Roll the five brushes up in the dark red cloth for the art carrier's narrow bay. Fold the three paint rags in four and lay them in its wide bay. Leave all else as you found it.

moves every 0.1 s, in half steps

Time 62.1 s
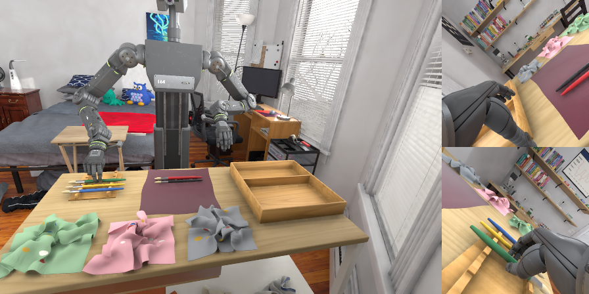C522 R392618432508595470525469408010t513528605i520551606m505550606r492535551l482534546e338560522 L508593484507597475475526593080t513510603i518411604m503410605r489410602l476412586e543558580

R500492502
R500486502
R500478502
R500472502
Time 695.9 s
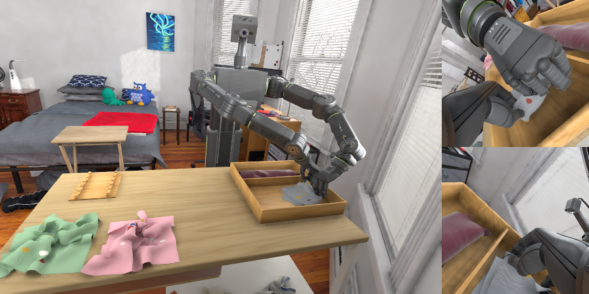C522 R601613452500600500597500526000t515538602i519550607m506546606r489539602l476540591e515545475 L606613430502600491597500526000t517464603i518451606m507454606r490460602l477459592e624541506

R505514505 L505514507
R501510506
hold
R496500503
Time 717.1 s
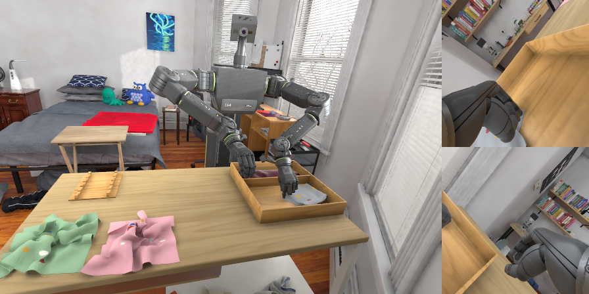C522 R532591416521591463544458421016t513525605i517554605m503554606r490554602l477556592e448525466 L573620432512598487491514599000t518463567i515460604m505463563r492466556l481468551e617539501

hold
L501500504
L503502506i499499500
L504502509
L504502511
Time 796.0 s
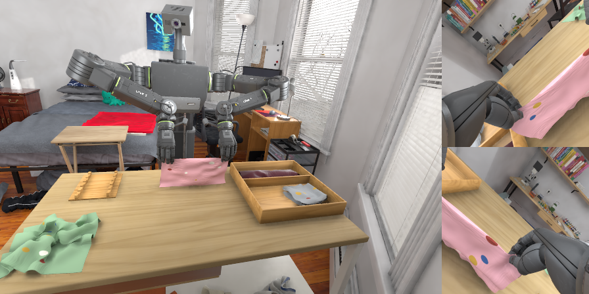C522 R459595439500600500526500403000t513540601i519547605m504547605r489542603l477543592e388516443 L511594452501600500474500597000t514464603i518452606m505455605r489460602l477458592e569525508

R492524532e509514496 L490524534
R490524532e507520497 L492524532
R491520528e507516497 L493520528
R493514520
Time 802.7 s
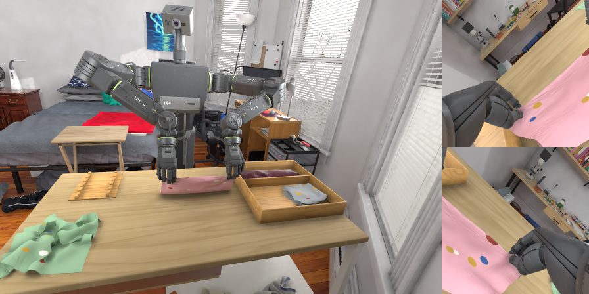C522 R466602416498600509526509404000t513540601i519547605m504547605r489542603l477543592e395517442 L517601429498600508474491596000t514463603i518452606m501457604r489461602l477459592e562527498

hold
R498498500 Lt505465477i498526487
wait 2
Lt505465476m503511494
R500500500 L500500500i498527486
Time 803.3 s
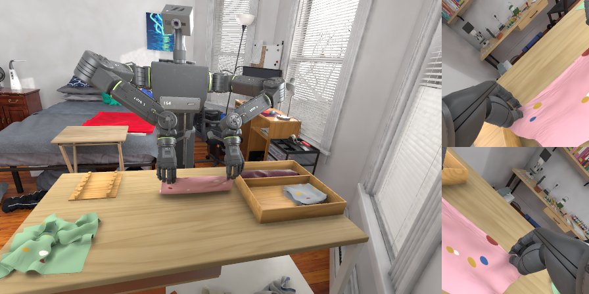C522 R465602416498600509526509404000t513540601i519547605m504547605r489542603l477543592e395517442 L517601429498600508474491596000t514463603i518452606m502456605r489461602l477460592e562527498

R499504496500500502500 L501504496502500500500m502512494
R502510491502500502500 L502508489504500501500
R503514485504500501500 L503514485
R504518479506500501500 L505518481506500501500m500512493
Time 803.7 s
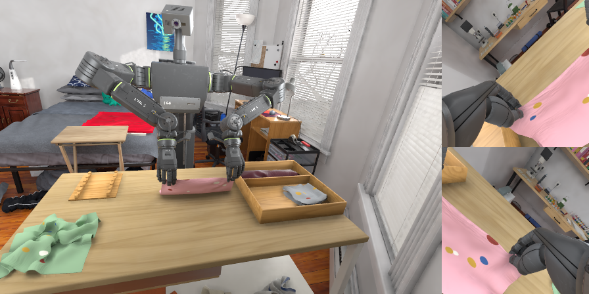C522 R466603414497599510526510404000t513540601i519547605m504547605r489542603l477543592e396518442 L517603428497599510474490596000t515463603i518452607m504456605r489461602l477460592e561527497

R504520479506500501500 L506520479506500501500
R504520479507500503500 L506520477507500503500
R505520481507500503500 L504520479507500503500
R505518481507500503500 L505520481507500503500
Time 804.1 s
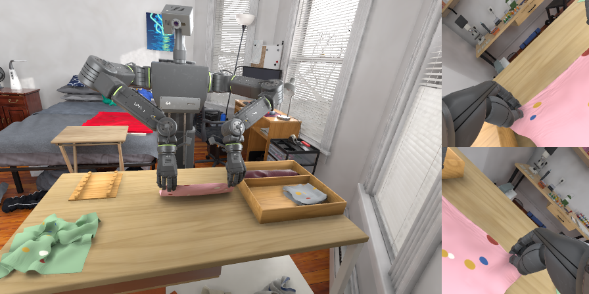C522 R467607410496599514526515404000t513541601i519547605m504547605r489542603l477543592e398521442 L518606424496599514474485596000t515463603i518452607m504456605r489461602l477460592e559529494

R505518483508500501500e510530498 L503518483508500501500
R505518483508500501500e510534498 L503518483508500501500e478504480
R503520483508500501500 L503518485506500501500
R503520483507500503500 L503518483507500503500
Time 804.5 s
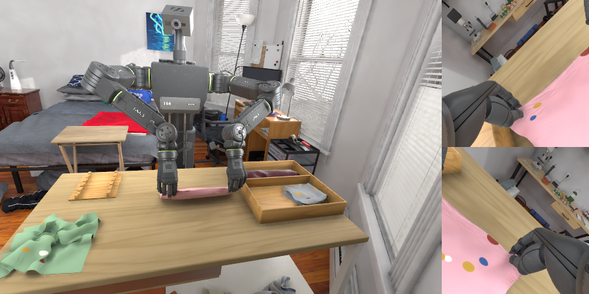C522 R468610407495598519525520405000t513541601i519547605m504547605r489542603l477543592e400525441 L519610421495598519475481595000t515463603i518452607m504456605r489461602l477460592e556530491

R503522483507500503500 L505522485507500503500
R503522483506500501500 L503522483507500503500
R503522483506500501500 L505522483506500501500
R503520485506500501500 L503518485506500501500
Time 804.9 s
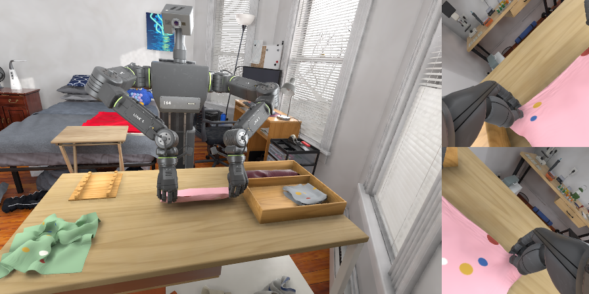C522 R468614404494597523525524406000t513541601i519547605m504547605r489542603l477543592e403529441 L520613418494597523475477594000t515463603i518452607m504456605r489461602l477460592e553533489

R502516489 L502516489
R501510492 L501510494
hold
L500500500500500500500
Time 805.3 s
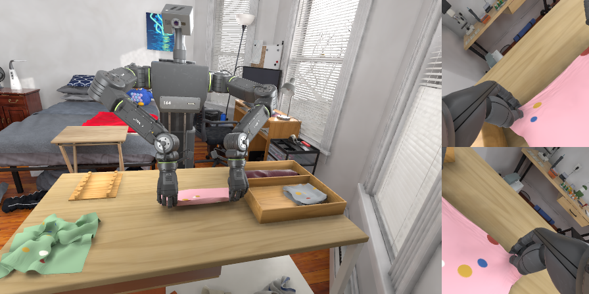C522 R469616403493597525525526407000t513541601i519547605m504547605r489542603l477543592e404531442 L520616416493597525475474593000t515463603i518452607m504456605r489461602l477460592e551534487

hold
hold
hold
Rt504525484i497482491m500491495r500502500l499502500 Lt503469480i498524488m500509494r500498500l499498500
Rt501506496i498496497m499502499r499511501l498511501 Lt500489494i499508496m499497498r500493500l498490502
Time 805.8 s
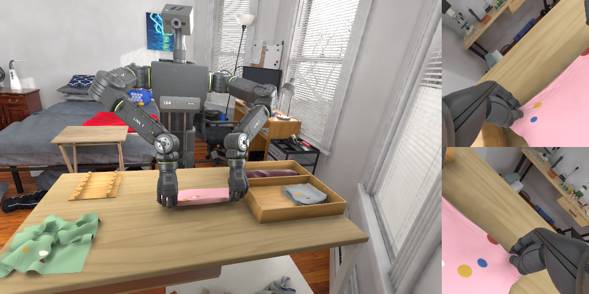C522 R469616403493597525525526407000t513541601i520547605m504547605r489543603l476544592e404531442 L520616416493597525475474593000t515463603i518452607m505456605r489460602l476459592e551534487

Rt500481503i499512500m499513500r500521501l499518501 L498500502t498515501i500489499m499485500r500477501l499477501
Rt499472503i498518500m499515500r500522500l501517500 Lt498525502i500484499m499482500r500478501l501476500
Rt500469503i499518500m500516500r501513499l501513499 Lt498528502i500482499m499482500r501485500
Rt500484501i499510500m500509500r500506499l501507499 Lt499515501i500490500m500490500r501491499l501492498
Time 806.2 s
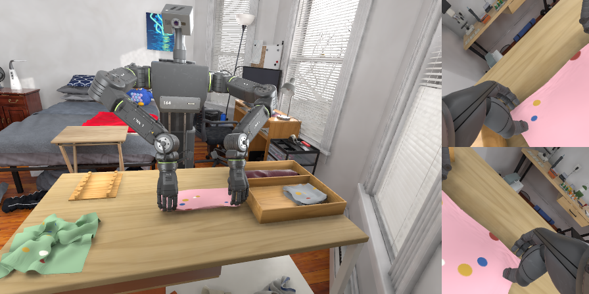C522 R469616403493597525525526407038t512514604i518566605m503564605r489565603l476564593e404531442 L520616416493597525475474593037t513486605i518435605m503436605r489438603l476434593e551534487

Rt500495500i500502500m500504500r500502499l501505499 Li500497500m500496500l501497499
Rt500501500
Lt500499500
Rl500501500
R500500500 L500498500
hold
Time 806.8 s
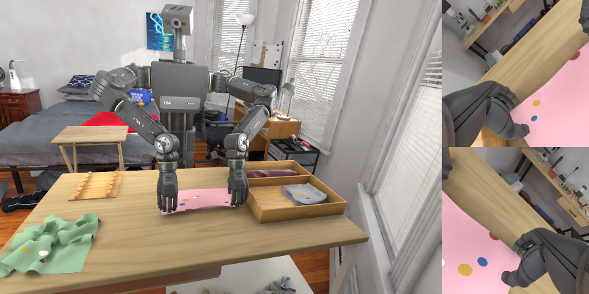C522 R469616402493597525525526407040t513513604i518566605m503566605r489566602l477568592e404531442 L520616416493597525475474593040t512487605i518434605m503434605r490434602l477432592e551534487

R500500498 L500498498
R499500496 L499500496
R501498494 L501500494
R503498493 L502498491
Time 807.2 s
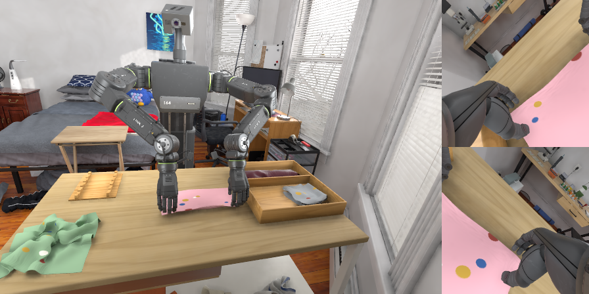C522 R469616402493597525525526407040t513513604i518566605m503566605r489566602l477568592e405532442 L520616415493597525475474593040t512487605i518434605m503434605r490434602l477432592e551535487

R502498491 L502498491
R501498492 L502498491
R501496494 L501496494
R501492496498500500500 L501490496498500498500
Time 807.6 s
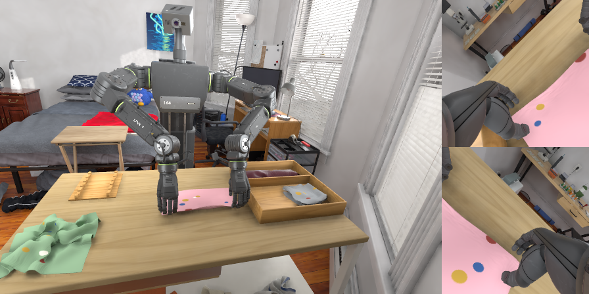C522 R470616400493597525525526407040t513513604i518566605m503566605r489566602l477568592e406533442 L521616414493597525475474593040t512487605i518434605m503434605r490434602l477432592e550535486

R499484496494500499500 L500484498496500499500
R500478498491500498500 L498478498491500498500
R498470500489500496500 L498470500487500496500
R499464506487500496500 L497462505485500497500
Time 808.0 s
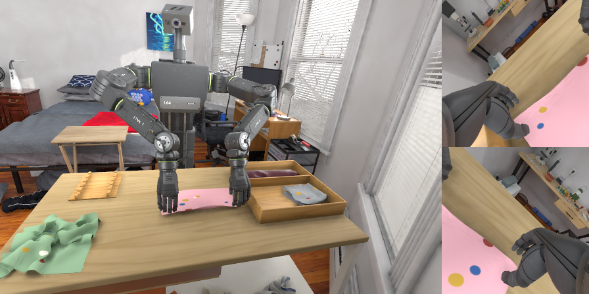C522 R470613399494598521525522406040t513513604i518566605m503566605r489566602l477568592e405531442 L521613413494598521475478594040t512487605i518434605m503434605r490434602l477432592e551534487

R498456509483500495500e486464499 L499456506483500495500e519474515
R496450511481500495500 L498452511483500495500e519472515
R496452511483500495500 L498452511483500495500e519472515
R496460509485500497500 L496460511485500497500
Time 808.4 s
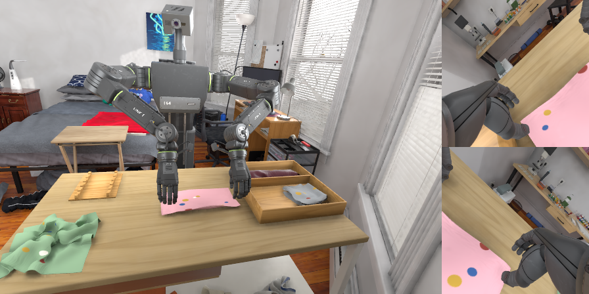C522 R470606400497599511526512404040t513513604i518566605m503566605r489566602l477568592e402524442 L521606413497599512474488596040t512487605i518434605m503434605r490434602l477432592e555529490

R497472507489500498500 L497470507489500498500
hold
L498492502
hold
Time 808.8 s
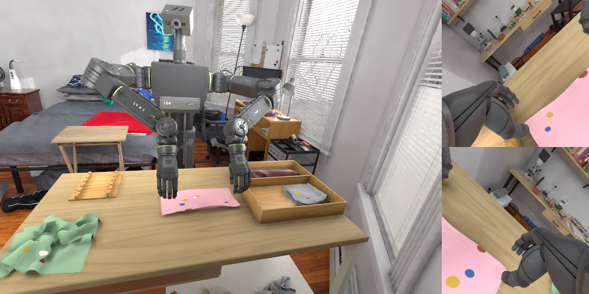C522 R469603400498600507526507404040t513513604i518566605m503566605r489566602l477568592e400522442 L521602414498600507474493596040t512487605i518434605m503434605r490434602l477432592e556527491

hold
R499498506500498500500t500497500i500503500m500503500r500503500l500503500 L498500502500504500500t500503500i500498500m500498500r500497500l500497500
R498496511500492500500t500492500i500508500m500508500r500508500l500506500 L496500501500508500500t500508500i500492500m500492500r500492500l500494500
R495496519500484498500 L492500501498516500500t500510500i500491500m500491500r500490500l500491499
R493494526500476498500 L490500500498522498500i500493500r500493500l500494499
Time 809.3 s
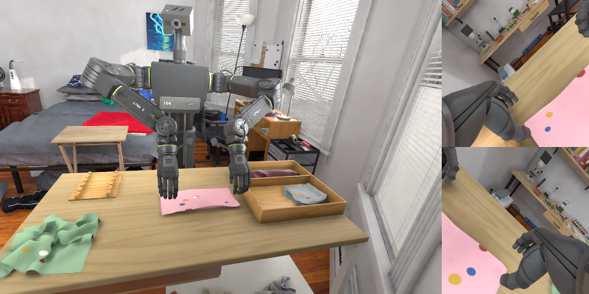C522 R469603401498600507529507405052t512507604i518572605m503572605r489573602l477574592e399522442 L520603414498600507478493597053t512493605i518428606m503427605r490427603l477425592e556528491

R490494532498470498500l500501500 L486500499498532498500
R490492536498464498500l500502500 L484502499498538498500
R489494541498458498500 L481502497498542500500
R490494545498454498500e468488504 L479502498496544501500
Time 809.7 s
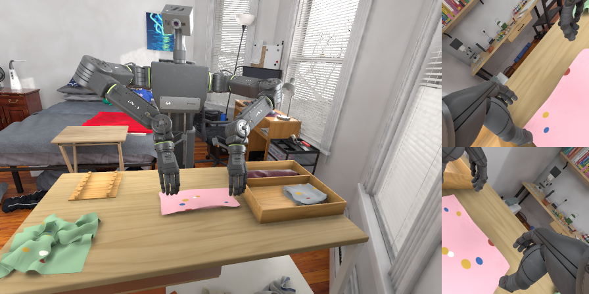C522 R468602407497600505547506412056t513505604i518573605m503574605r489574602l477575592e393520442 L518603413500600506497494600060t512497605i518425606m503425605r490424602l477423591e557528492

R490494545498452498500 L479502498496546501500
R492494544498452498500e469492506 L477504498498548500500
R491494540500454498500e464508505 L477504498498548500500e492500491
R493496538500456498500 L479504496498544500500e490504488
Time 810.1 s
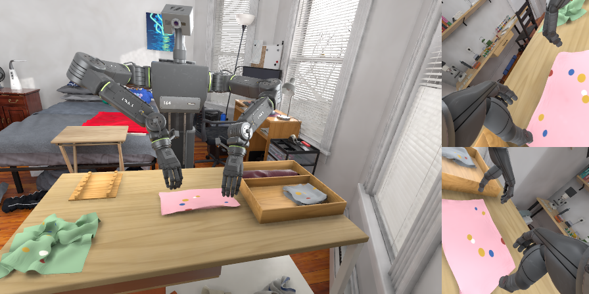C522 R467601414497600503569504428056t513505604i518573605m503574605r489574602l477574592e387519443 L515604413501600505524495597060t512497605i518425606m503425605r490424602l477423591e556528492

R496498533500458498500 L479504496496542501500e490506490
R500500531500460498500 L479506498496540503500
R506498531500460498500e496498501 L477506498496540503500
R508498531500460498500e494504501 L475508498498542502500
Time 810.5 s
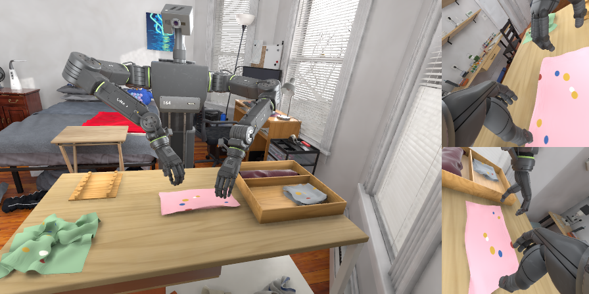C522 R467601418498600502584503446056t513505604i518573605m503574605r489574602l477574592e384519444 L511605412501600503546497589060t512497605i518425606m503425605r490424602l477423591e555529490

R512498532498458498500e498504500 L473508499498542500500
R514500532499458496500e502508500 L471512499498542500500
R518498531499458496500e506516497 L471510499496542503500
R520498531500460498500 L473512499498540502500
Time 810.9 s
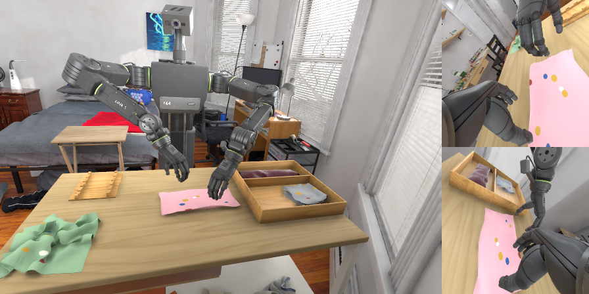C522 R469601423499600500595501467056t513505604i518573605m503574605r489574602l477574592e384520444 L507607411501600501565498576060t512497605i518425606m503425605r490424602l477423591e553535489

R522498529500460498500 L473512499498540502500
R524500528500462498500 L473514499498538500500
R523500524500464498500 L473514499498536500500
R522500522500464498500 L473512499498536500500
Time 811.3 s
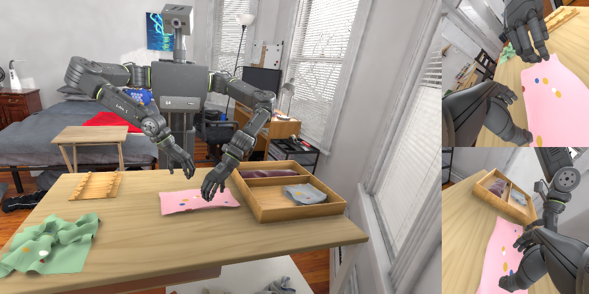C522 R473601427499600500599501489056t513505604i518573605m503574605r489574602l477574592e385522443 L502609410500600500580499559060t512497605i518425606m503425605r490424602l477423591e550541487

R524500520500464500500 L471512499500534500500
R524500518500464500500 L471514499500536500500
R525502516500464500500 L469516500500534500500
R525502514500466498500 L471516497500534500500
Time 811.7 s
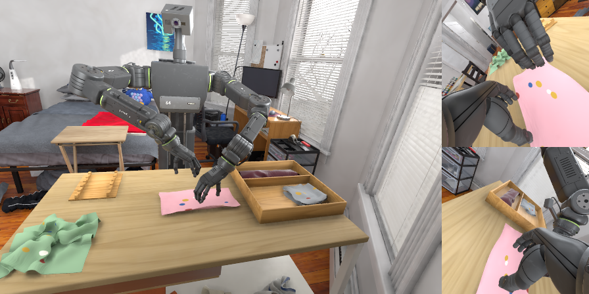C522 R477601430499600500600501509056t513505604i518573605m503574605r489574602l477574592e388528442 L498611410500600500591500542060t512497605i518425606m503425605r490424602l477423591e544546484

R525504514500470498500 L473516499500530500500
R523504512500476498500 L477516498500526500500
R520504510500484500500 L484516501
R516504507500490500500 L488518502500510500500
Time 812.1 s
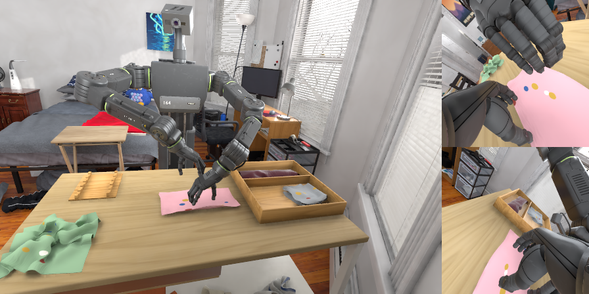C522 R481602432500600500597500524056t513505604i518573605m503574605r489574602l477574592e391533442 L494614409500600500596500528060t512497605i518425606m503425605r490424602l477423591e537549481

R514504508 L494518503
R511506504 L496520503
R507506505 L498516502
R505504503 L498512502
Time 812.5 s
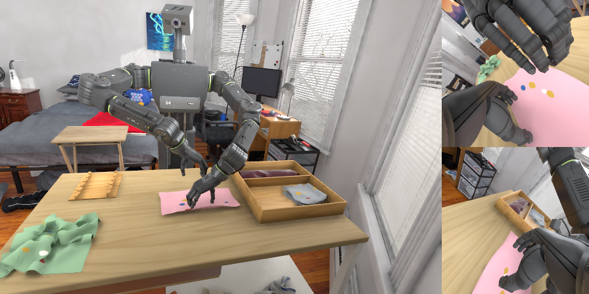C522 R483603432500600500597500526056t513505604i518573605m503574605r489574602l477574592e393534442 L493618409500600501597500526060t512497605i518425606m503425605r490424602l477423591e535551480

R503502504 L498506502
hold
hold
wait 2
L500502502
